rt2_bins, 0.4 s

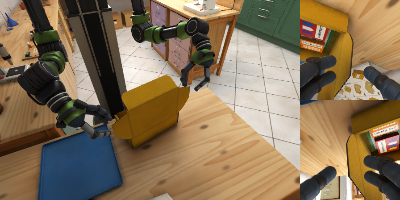R 625 -94 982, 11 63 -77, -98 18 0, 36, tips 0 -27 145, 12 26 146, -12 26 147. L 566 278 981, 31 -56 -77, 87 49 -1, 36, tips 0 27 145, 12 -26 147, -12 -26 147. Base. Camera 993 -71 1407, -68 26 -69, 39 92 -5

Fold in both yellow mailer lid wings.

0 126 141 123 128 128 128 182 128 128 128 128 128 128 128 128 128 130 116 124 127 128 128 182 128 128 128 128 128 128 128 128 128 128 128 128
